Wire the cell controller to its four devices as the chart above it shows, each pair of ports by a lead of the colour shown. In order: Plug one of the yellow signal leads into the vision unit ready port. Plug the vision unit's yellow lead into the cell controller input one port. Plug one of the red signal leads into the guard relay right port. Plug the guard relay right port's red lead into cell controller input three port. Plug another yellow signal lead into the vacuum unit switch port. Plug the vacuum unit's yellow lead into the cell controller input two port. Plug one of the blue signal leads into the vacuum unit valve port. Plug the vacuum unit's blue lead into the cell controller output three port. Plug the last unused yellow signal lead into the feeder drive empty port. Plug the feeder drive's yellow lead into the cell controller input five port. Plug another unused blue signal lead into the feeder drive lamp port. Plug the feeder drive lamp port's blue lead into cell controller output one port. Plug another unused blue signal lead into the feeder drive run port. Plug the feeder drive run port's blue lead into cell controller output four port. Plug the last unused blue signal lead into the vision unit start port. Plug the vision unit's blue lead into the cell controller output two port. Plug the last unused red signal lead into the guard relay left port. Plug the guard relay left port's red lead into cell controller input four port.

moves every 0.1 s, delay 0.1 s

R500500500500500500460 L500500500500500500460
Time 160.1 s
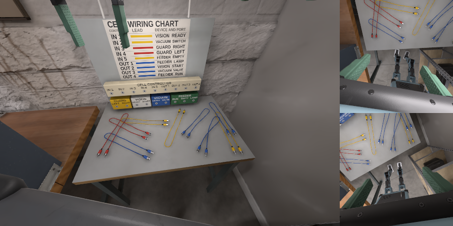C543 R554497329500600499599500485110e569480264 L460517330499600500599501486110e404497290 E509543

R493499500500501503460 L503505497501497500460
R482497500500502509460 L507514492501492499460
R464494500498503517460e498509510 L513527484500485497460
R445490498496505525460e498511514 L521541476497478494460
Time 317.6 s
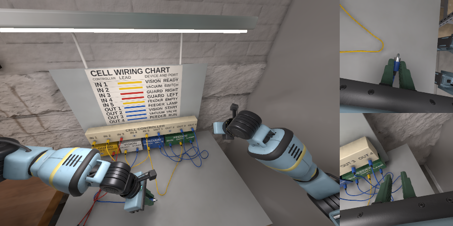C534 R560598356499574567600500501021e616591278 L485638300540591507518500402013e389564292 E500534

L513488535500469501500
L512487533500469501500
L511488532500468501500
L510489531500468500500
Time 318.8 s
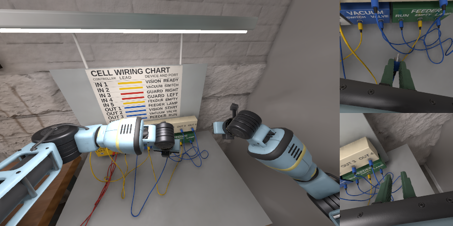C534 R560599356499575567600500501021e616591278 L501620347500592538600500500013e426564308 E500534

L516489552500481500500
L508498543500489500500e532494503
L501507531501495500500
L498508517
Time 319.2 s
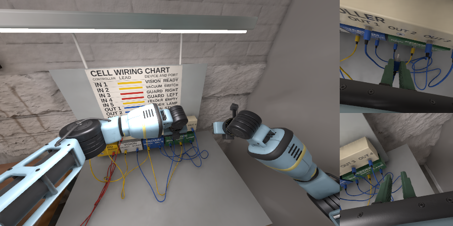C534 R560599355499575567600500501021e616592278 L504619364492593537598500520013e440562309 E500534

hold
L500500501
hold
L499500501
L496500508501501500500
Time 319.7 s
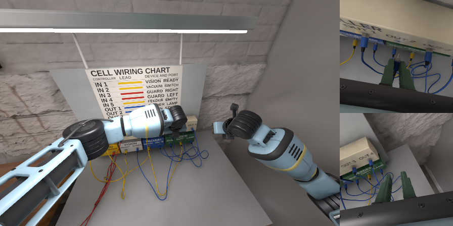C534 R560599355499575567600500501021e616591278 L504620366493592538598500519013e441563309 E500534

L493500516
L494500518501500500500
L497500515
L498500513501500500500
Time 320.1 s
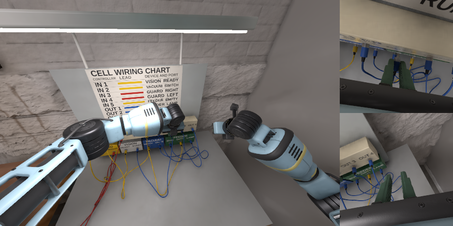C534 R560599355499575567600500501021e616591278 L502620372493592539598500519013e442563309 E500534

L498500513
L498500511
hold
L499500507
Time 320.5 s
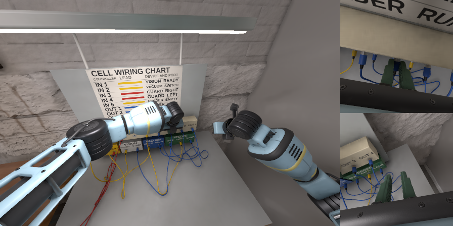C534 R560598356499574567600500501021e616592279 L501620375493592538598500519013e443563309 E500534

hold
L499500507502500500514
L499500504501500500500
L501501496499501500500
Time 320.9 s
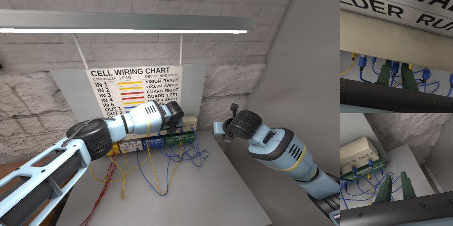C534 R560599355499575567600500501021e616591278 L501619375492592538598500519027e443563309 E500534

L499494490
L497483485
L482477482502501500500e468487501
L465479481503502500500e452487499
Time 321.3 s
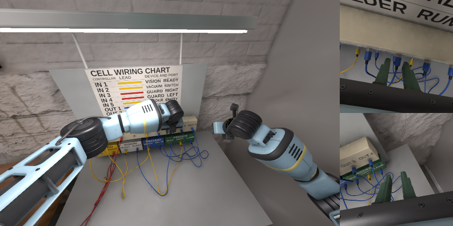C534 R560599356499574567600500501021e616591278 L498614370493592539598500518027e436560309 E500534

L453483484505503501500
L449487486508504502494
L448488488511506502500
L448488489512507501500
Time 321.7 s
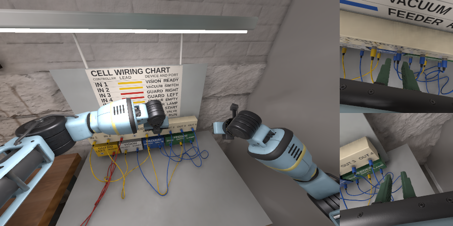C534 R560599356499575567600500501021e616592278 L478607364494586550599500511021e410557305 E500534

L448488489512507501500e441494473
L448488489511506501500e445493469
L449488489509505501500e449494465
L450489488507503500500e454496462
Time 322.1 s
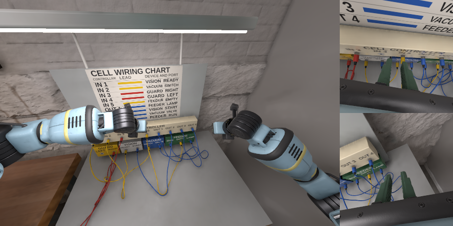C534 R560599356499575567600500501021e616591278 L455601358499577564600500502021e386555291 E500534

L460491490504502500500e465496468
L472494492
L486497496
L495498500
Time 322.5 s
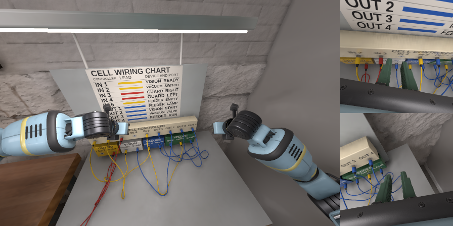C534 R560599355499575567600500501021e616591278 L442598355500574567600500500021e375554280 E500534

hold
hold
hold
Le500493500
Le500485501
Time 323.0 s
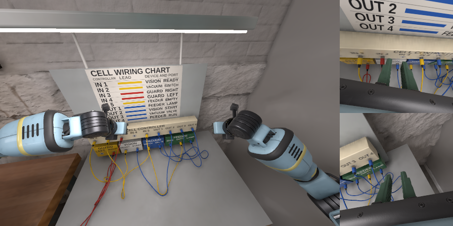C534 R560599356499575567600500501021e616591278 L442598355500575567600500500021e375552280 E500534

Le501481501
Le502481502
Le502480501
Le502482502
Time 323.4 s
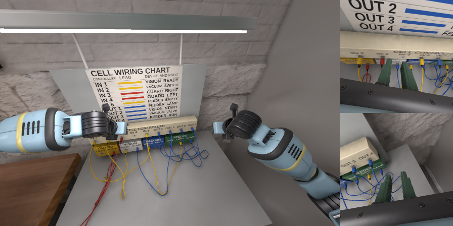C534 R560599356499575567600500501021e616592278 L442598355500574567600500500021e376544281 E500534

hold
hold
hold
hold
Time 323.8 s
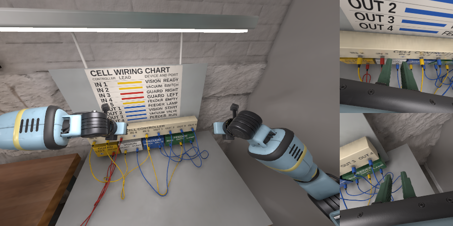C534 R560598355499574567600500501021e616591278 L442598355500574567600500500021e376541281 E500534

hold
L500501500
B500501505
B500502515
B500503529
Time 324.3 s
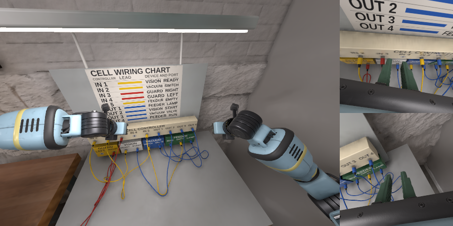C534 R560599355499575567600500501021e615591279 L442598355500575567600500500021e375542280 E500534

B501505542
B501506553
B501507562
B500508569
